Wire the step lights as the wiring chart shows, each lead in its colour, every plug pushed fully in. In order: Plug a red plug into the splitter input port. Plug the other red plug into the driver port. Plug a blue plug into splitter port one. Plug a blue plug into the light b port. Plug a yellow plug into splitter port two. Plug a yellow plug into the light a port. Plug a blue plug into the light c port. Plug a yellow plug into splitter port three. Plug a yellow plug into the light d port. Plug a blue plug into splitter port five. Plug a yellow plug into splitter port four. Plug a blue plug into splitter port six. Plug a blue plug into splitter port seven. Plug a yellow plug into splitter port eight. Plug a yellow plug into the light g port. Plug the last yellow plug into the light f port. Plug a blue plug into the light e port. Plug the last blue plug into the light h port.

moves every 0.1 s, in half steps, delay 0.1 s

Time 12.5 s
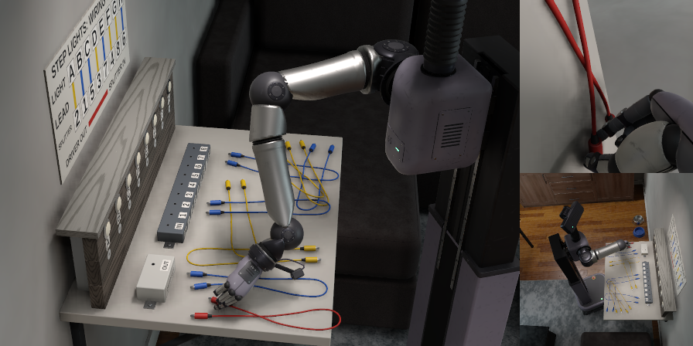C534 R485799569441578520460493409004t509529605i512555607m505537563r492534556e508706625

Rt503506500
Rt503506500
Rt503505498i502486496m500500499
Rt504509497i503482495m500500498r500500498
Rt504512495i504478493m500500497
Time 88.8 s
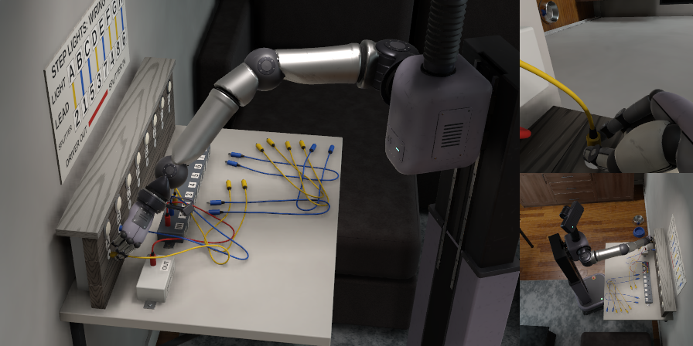C534 R431776580439579506490499401000t513532604i514551606m505538553r491537547e505699640

hold
hold
hold
hold
hold
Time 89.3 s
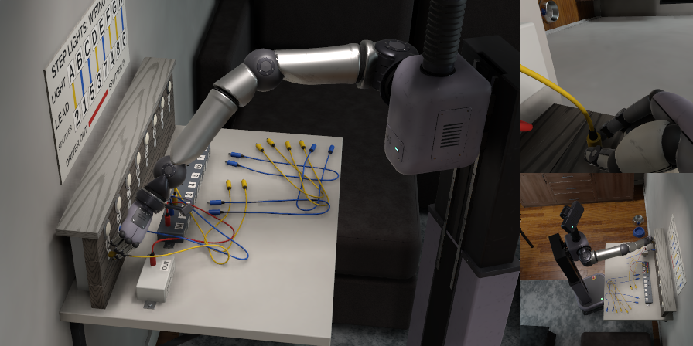C534 R430776580439579506490499401000t512532604i514551606m505538553r491537547e505700640

R493502505t501521491i504476490
R497502503t500507498i501491498
R500502504t500499500i500501500
R502498504t501498500i501502500
R516484502t500496500i500502499
R533464501t500495500i500502499
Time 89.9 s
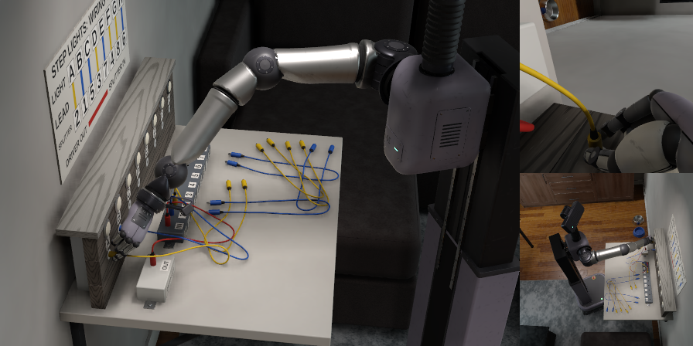C534 R430776581438579506489499401002t512531604i513554607m505537553r491537547e505699641

R563440509t500490500i499506498m500500502r500499504
R586428527i499505499m500499506r500498505
R601438565m500499507r500498506e525400596
R605460600i499500500m500499506r500499504
R603480625499500498500i500499500m500500502r500499503
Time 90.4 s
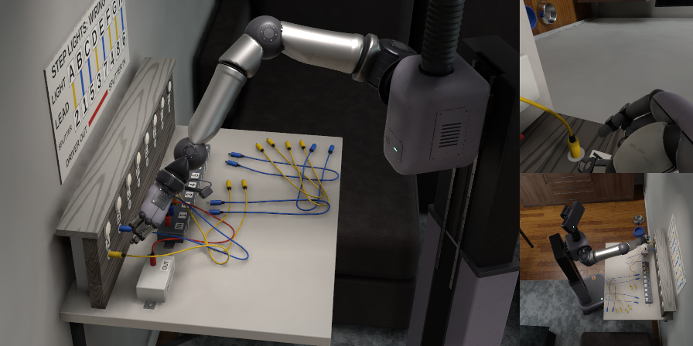C534 R442765585438578506489499401015t512521604i513560605m505536558r491535552e507682650

R599492636497500499500m500500502
R595498642497498499500
R588500645497496499500r500500501
R581504648497492499500m500501501
R572510649497488499500
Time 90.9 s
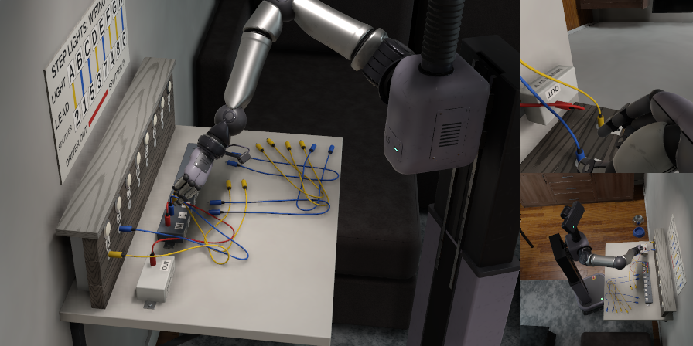C534 R462761614438578505489498401015t512520604i513559605m505536561r491534555e518677683

R564526640497486499500
R555540629497486499500
R547566611499486498500
R540596596499488498500
R533614571499488498500
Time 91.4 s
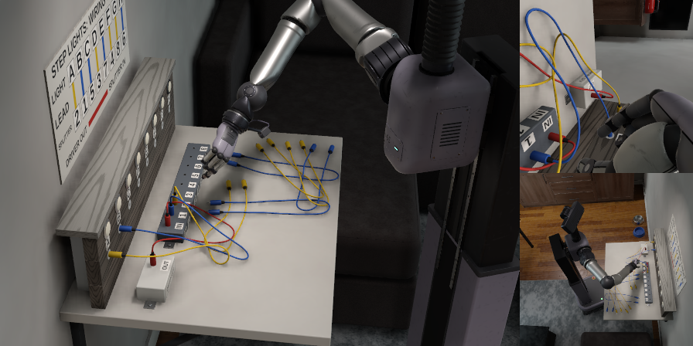C534 R474766644437578498498496400015t512520604i513559605m505537562r491534555e542688709

R523610542
R514596522e530592509
R508582514e531588502
R505570511502500499500e530580498
R502550505
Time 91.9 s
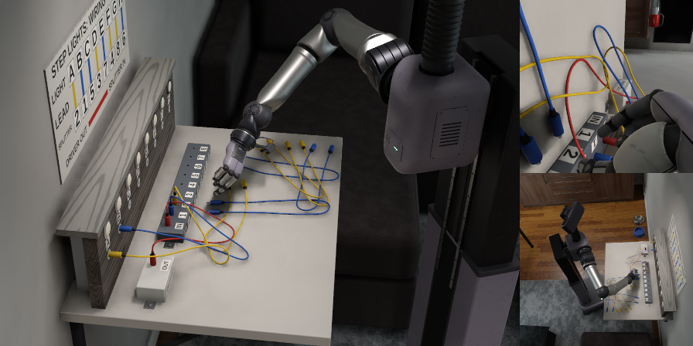C534 R479787654438578494504495400015t512520604i513559605m505537562r491534555e552710714

hold
hold
hold
hold
hold
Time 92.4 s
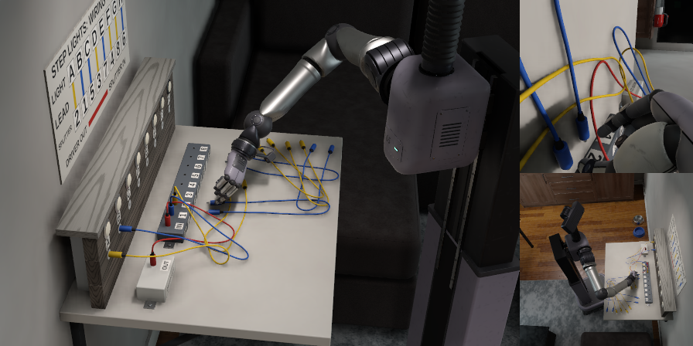C534 R479793655438578494503495400015t512520604i513559605m505537562r491534555e555718714

hold
R498502496
R498502495
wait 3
R498502490t501501500i500499500
R497502479t501504500i500495500
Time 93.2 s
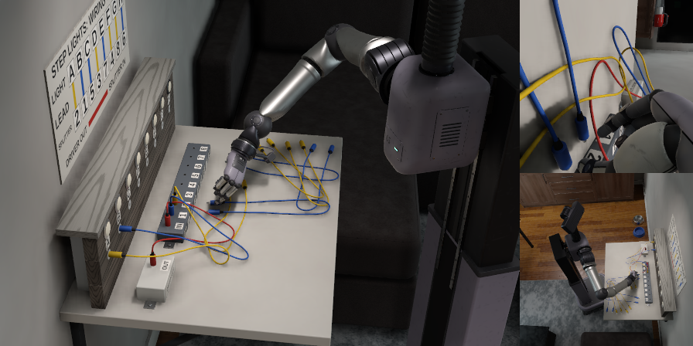C534 R479793655438578494503495400015t512520604i513559605m505537562r491534555e555718713

R496504471499498498500e496512495
R497508469i500497500e499524492
R497514473t500507498i501493498m500500498r500500498e505532491
R498520477t500501500i500498500m500500501r501500500e509538490
R497526484t500503499i500495499m500500499r500500499e510538489
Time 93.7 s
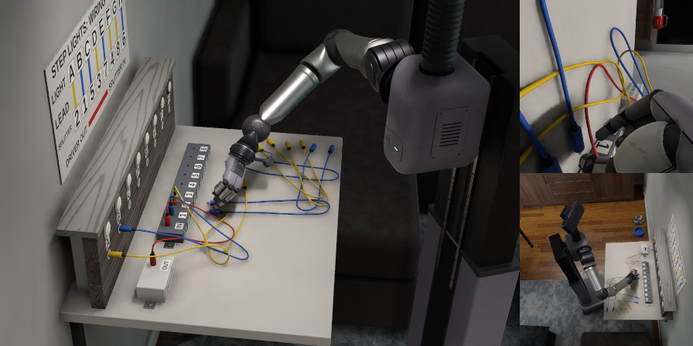C534 R479794650439579493504495400008t513525604i513554605m505537562r491534555e554722712

R500528491t499496501i499503501m500500501r500500501e513536490
R500528496t500498501e511530491
R501524497e512526493
R499518498e510520493
R499512498e509514496
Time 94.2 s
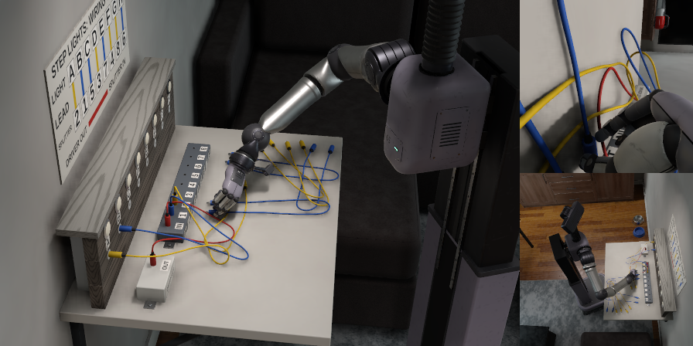C534 R479799648439579493504495400009t513524604i513554605m505537562r492534555e557730709

R500510500
hold
hold
Rt503504500i501496500
Rt502504500i500495500
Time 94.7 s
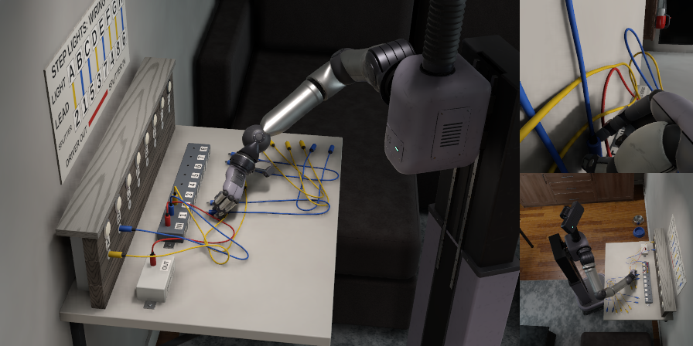C534 R479799648439579493504495400008t510525604i513554605m505537562r492534555e558732709

Rt502505500i500494500
Rt502505500i501493500
Rt502505500i501492499
Rt502502499i501495498
Rt502507498i501491497m500500499r500500499
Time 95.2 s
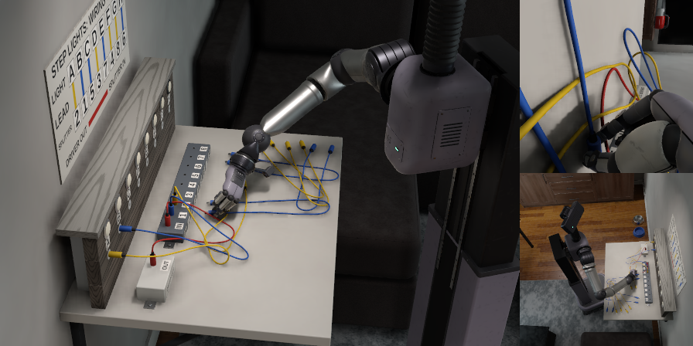C534 R479799648439579493504495400003t511529605i513551607m505537562r492534555e558732709

Rt503511496i503487495m500500497r500500497
Ri503486495
Rt502511496m500500497
R500510500i502486495m500500497r500500498
Rr500500498
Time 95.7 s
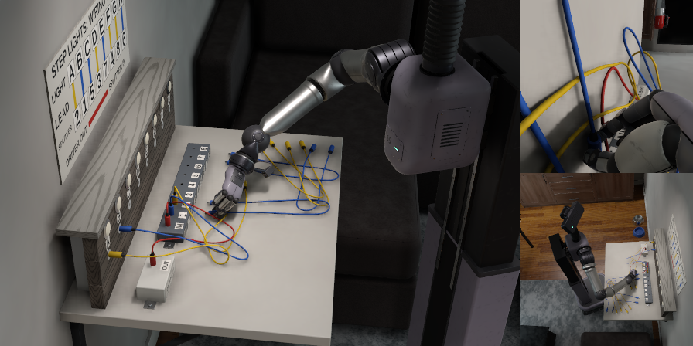C534 R478799648438579493504494400001t512530604i514550606m505537559r492534552e558733709

hold
Rm500500497r500500498
hold
hold
R500488500m500500498r500501498e499484507
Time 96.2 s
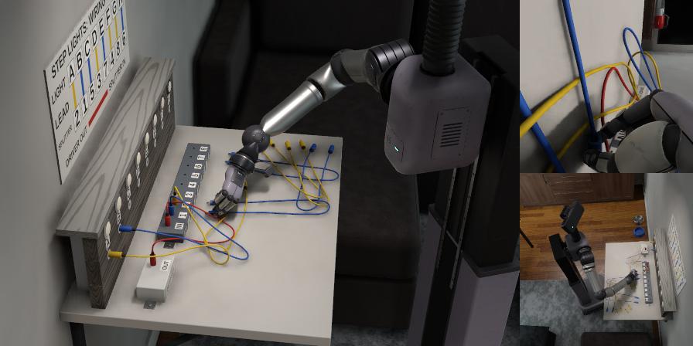C534 R478799648439579493504494400001t512530604i513550606m505537555r492534550e558733709

R498462501e500468515
R495422498501498502500e490434526
R494396496502496504500t502507498i501490497m500501499r500501499e480400533
R494392492502494505500t501504499i500493498m500501500r500501500e473390527
R493404490505494507500t501506499m500500501
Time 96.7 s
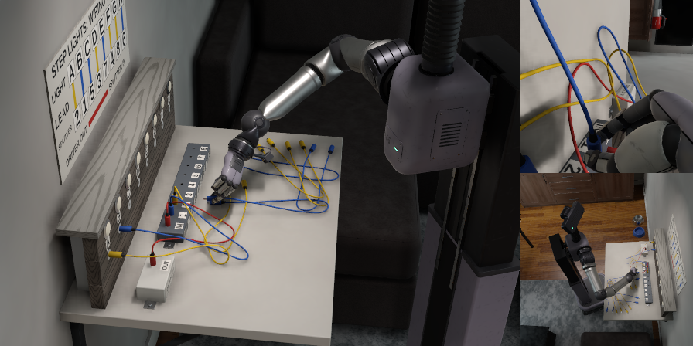C534 R478786648438578493505495400002t512529604i514550606m505538553r492535548e557724712

R492418486503492507500t501506499m500499502r500500501
R481440476505488511500i501494498m500499502r500500502
R467464464505486515500
R449486455507486516500m500500501
R438504438507492512500
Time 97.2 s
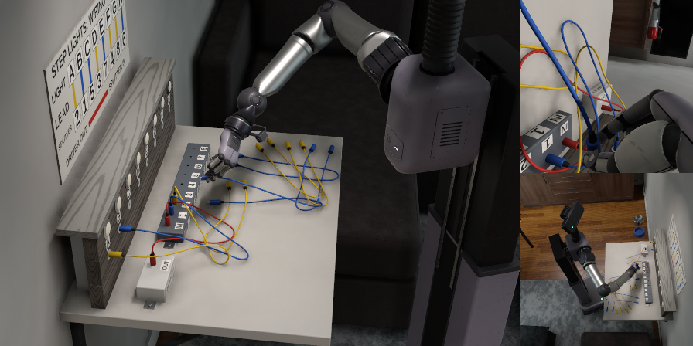C534 R474771645432573491513499401002t512528605i513550606m505537555r492536549e549703713

R431512423508498508500
R426514417509504505500t501508498i501492498
R424514418512512501500t501509497i501491497
R426514426515520495500t501510497i502490497m500500499r500500499
R425516439519528489500t501511496i502489496m500501498r500500498
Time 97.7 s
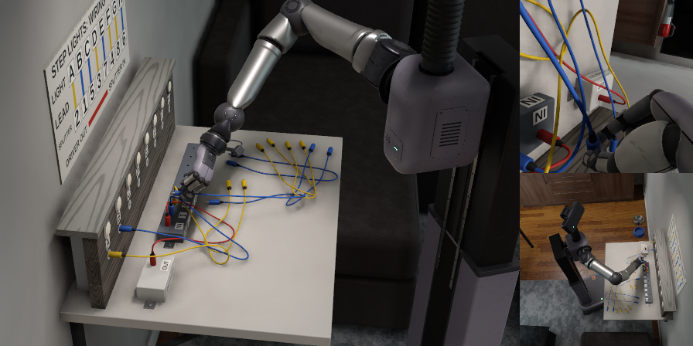C534 R459773629430571497511507401002t512529605i513549606m505537555r492536550e526694699

R423516455524534485500t501512496i502488496
R425516470526534484500
R435512483520530487500m500500499r500501499
R452508491516522491500
R473506494
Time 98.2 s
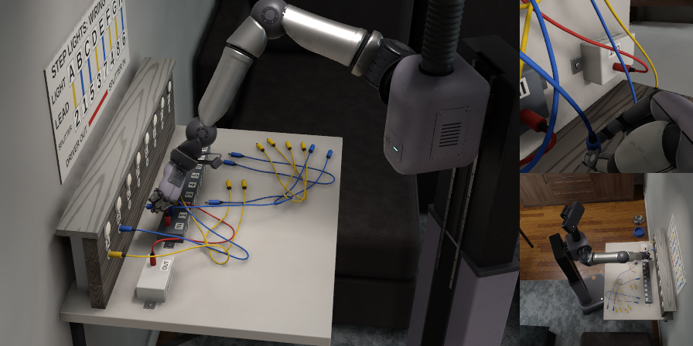C534 R444777622440576523491522403002t511529604i513549606m505538553r492536547e510682667

R490504498t501508497i501491497
Rt501505498i501494498r500499500
Rt501506498m500500501r500499501
Rm500499502r500499502
hold
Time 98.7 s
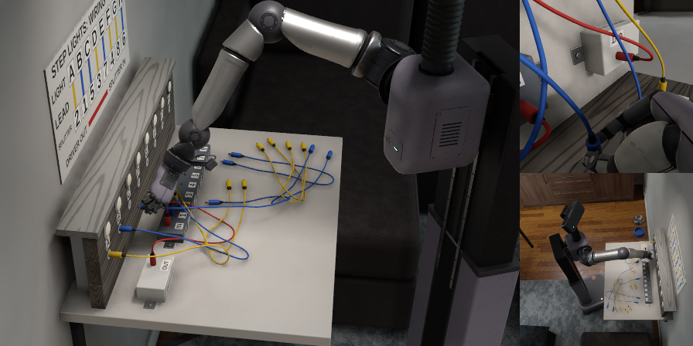C534 R442777622442577527488525404003t511528604i513549606m506538554r492536548e508681659

hold
hold
R504500498
hold
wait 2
R492496501
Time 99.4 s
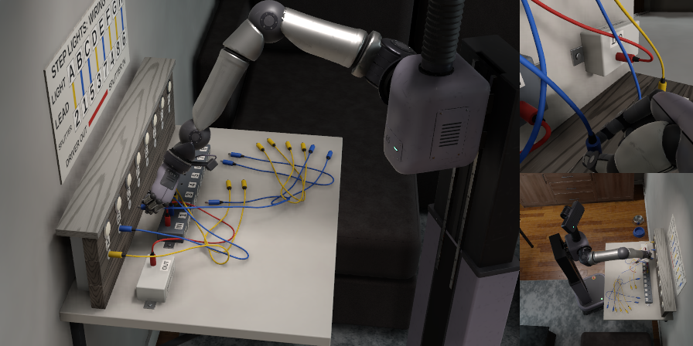C534 R442777622441576527488525404002t511528604i514549606m506537555r492535549e508681659

R481492502
R477492502
R481496502
R487500499
R491502500
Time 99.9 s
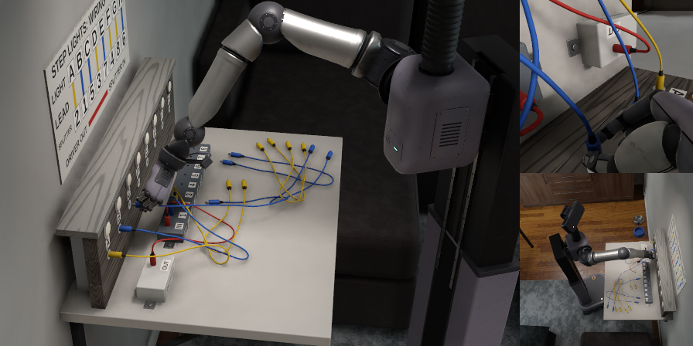C534 R439776623441576527488525404002t511528604i514549606m506537555r492535549e508681659

hold
hold
hold
hold
hold
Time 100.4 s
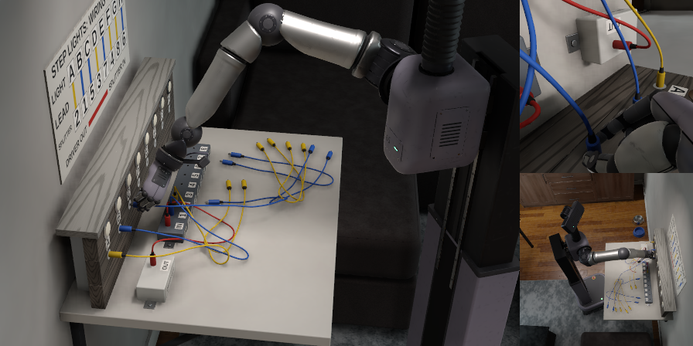C534 R437776623441577527488525404002t511528604i514549606m506537555r492535549e508682659

hold
R497500499
hold
hold
Rt502508498m500500501
Rt502510498i501493498
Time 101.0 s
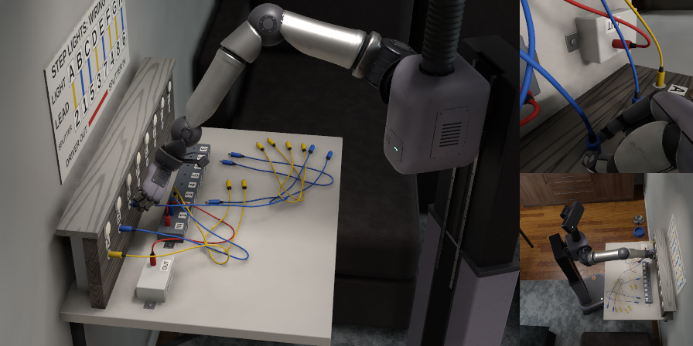C534 R437776623441577527488525404002t512528604i514549606m506537555r492535549e508682659

Rt502511497i501491497m500501499r500500499
Rt501511497i501490497
R502502499t501512496i502488496m500500498r500501498
R500502500t501518493i503482493m500500499r500500499
Rt503526488i505474487
